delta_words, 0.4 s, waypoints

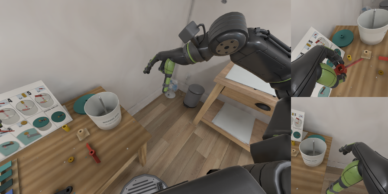R 37 226 313, -38 92 -10, -51 -12 85, 96, tips 15 -12 123, 24 105 124, 6 106 125, -10 40 66, -22 39 59. L -556 343 169, 28 96 -9, -8 -7 -99, 21, tips 15 -30 124, 24 -66 125, 6 -67 125, -10 -42 56, -22 -41 51. Base. Camera 622, 0 71 70, 100 0 0

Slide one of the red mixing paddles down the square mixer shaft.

R away 1 tipaway 0t500500500i499500500r500500500l500500500 L right 116 up 4 away 90 tipaway 1 ccw 18 close 15t501485496i499507498m499508498r500500500l500500500 B500500500
